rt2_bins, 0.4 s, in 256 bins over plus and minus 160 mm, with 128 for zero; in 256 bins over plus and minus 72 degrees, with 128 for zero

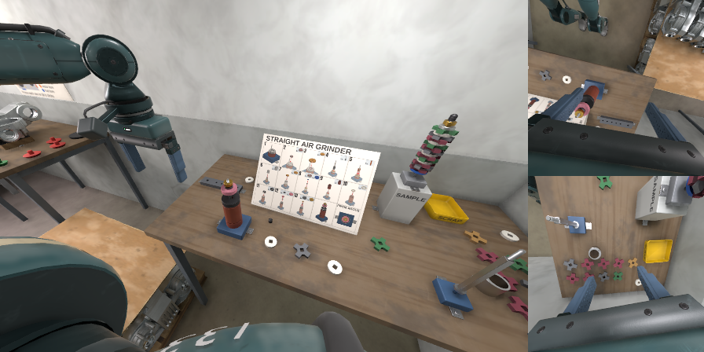R 560 -483 293, 18 1 -98, 95 25 18, 73. L 340 357 328, 0 0 -100, 0 100 0, 110. Base. Camera 111 28 559, 75 26 -61, 33 -95 0

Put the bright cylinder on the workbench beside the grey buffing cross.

0 113 111 57 130 138 100 86 128 128 128 128 128 128 0 128 128 128
